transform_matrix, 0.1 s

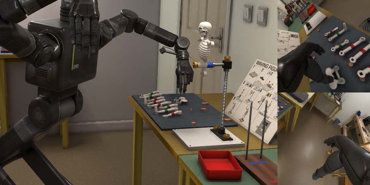R 406 -456 429, 0 0 -100, 50 -86 0, 96, tips 15 -12 123, 21 106 124, 4 106 125, -13 107 122, -28 104 102. L 325 539 87, -2 -1 -100, -53 85 0, 80, tips 15 1 124, 24 -94 125, 6 -94 125, -10 -40 66, -22 -39 60. Base. Camera 1025 -1500 617, -40 88 -25, 91 42 3
right matrix: 0.865 0.503 0.001 0.406 0.503 -0.865 0.004 -0.456 0.003 -0.003 -1.000 0.429; gripper: 0.096; thumb: 0.015 -0.012 0.123; index: 0.021 0.106 0.124; middle: 0.004 0.106 0.125; ring: -0.013 0.107 0.122; little: -0.028 0.104 0.102
left matrix: -0.846 -0.533 -0.025 0.325 -0.533 0.846 -0.015 0.539 0.029 0.000 -1.000 0.087; gripper: 0.080; thumb: 0.015 0.001 0.124; index: 0.024 -0.094 0.125; middle: 0.006 -0.094 0.125; ring: -0.010 -0.040 0.066; little: -0.022 -0.039 0.060
base: 0.000 0.000 0.000

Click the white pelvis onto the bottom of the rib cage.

right matrix: 0.865 0.503 0.000 0.405 0.503 -0.865 0.003 -0.456 0.002 -0.003 -1.000 0.429
left matrix: -0.851 -0.526 -0.013 0.306 -0.526 0.851 -0.004 0.558 0.013 0.004 -1.000 0.060; thumb: 0.015 0.000 0.124; index: 0.023 -0.094 0.125; middle: 0.006 -0.095 0.125; ring: -0.010 -0.041 0.065; little: -0.021 -0.039 0.060
